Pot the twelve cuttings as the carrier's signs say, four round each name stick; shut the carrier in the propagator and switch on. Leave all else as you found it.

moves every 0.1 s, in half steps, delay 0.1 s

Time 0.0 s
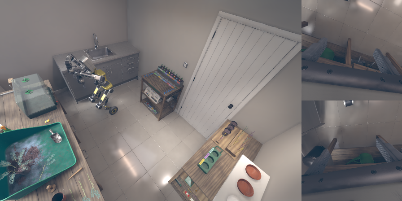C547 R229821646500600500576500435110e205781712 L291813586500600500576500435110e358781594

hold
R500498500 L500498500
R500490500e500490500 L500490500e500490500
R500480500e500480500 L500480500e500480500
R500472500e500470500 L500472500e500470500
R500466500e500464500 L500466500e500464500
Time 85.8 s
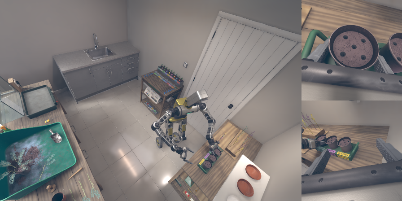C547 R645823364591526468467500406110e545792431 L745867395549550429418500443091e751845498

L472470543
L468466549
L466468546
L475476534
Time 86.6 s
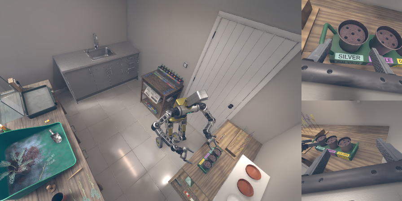C547 R645823364591526468467500406110e545792431 L736857409549550429418500443091e753845503

hold
hold
hold
L499502498
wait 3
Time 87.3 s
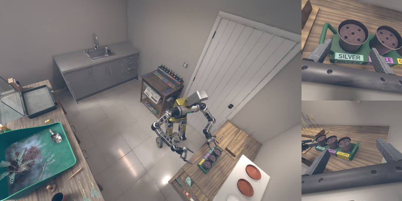C547 R645823364591526468467500406110e545792431 L736857409549550429418500443091e753845503

L506498509500500500496
L513496521500498500500
L528492538500496500496
L541490555500496500500
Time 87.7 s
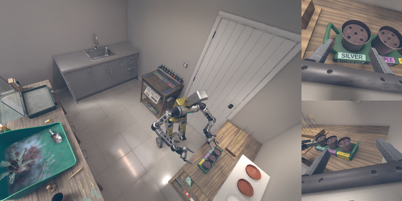C547 R645823364591526468467500406110e545792431 L737857412549550429418500443084e754845505

L553486569500494500496e538472573
L559484578500494500500
L560484582502494499496
L560484582502494499500
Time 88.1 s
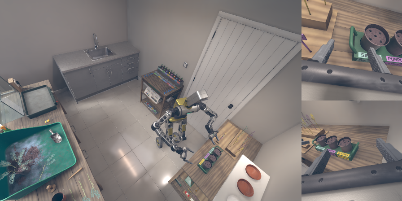C547 R645823364591526468467500406110e545792431 L749854427552550431420500440076e762838519

L559484580500492500496
L555484575499494498500
L548490556499496498496
L540498536500496500500
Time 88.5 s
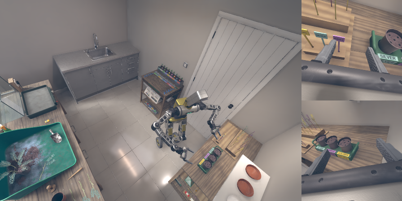C547 R646823364591526468467500406110e545792431 L761850443555550433423500437068e770819538

L530506512501496502496
L522510496
L512506493502500499496
hold
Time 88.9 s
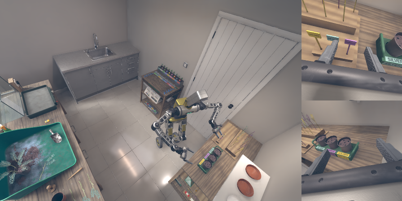C547 R645823364591526468467500406110e545792431 L767852445556550434424500435060e771808542

L500500500499500498496
hold
L500502500500500500496
hold
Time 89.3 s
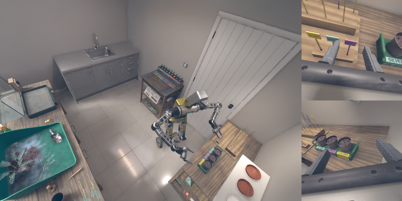C547 R645823364591526468467500406110e545792431 L767852445556550434424500435052e771809542

L500500500500500500496
hold
L502500499500498500496
L506502498500496500500
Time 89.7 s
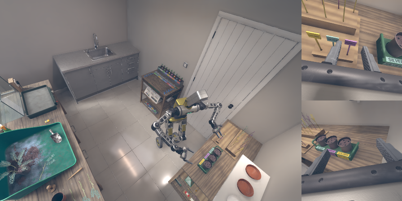C547 R645823364591526468467500406110e545792431 L767852445556550434424500435044e771809542

L509506496500494500496
L510508494
L511508489500498500496
L512508487
